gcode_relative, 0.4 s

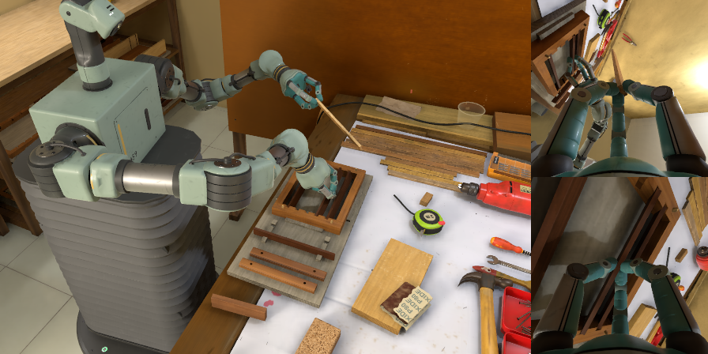R 578 166 42, 45 36 -82, 89 -12 44, 3, tips 0 -12 147, 6 6 144, -6 6 144. L 480 394 189, 77 -63 -11, 61 66 44, 3, tips 0 13 147, 6 -5 145, -5 -5 145. Base. Camera 668 -801 911, -21 73 -65, 96 27 -1

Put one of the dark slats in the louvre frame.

T1 G91 G1 X0.0 Y0.0 Z0.0 A0.0 B0.0 C0.0 S6.3
T1 M100 (thumb) 0.0 -16.7 7.6
T1 M100 (index) 13.2 10.0 8.5
T1 M100 (middle) -12.9 10.2 8.4
T2 G91 G1 X0.0 Y0.0 Z0.0 A0.0 B0.0 C0.0 S0.5
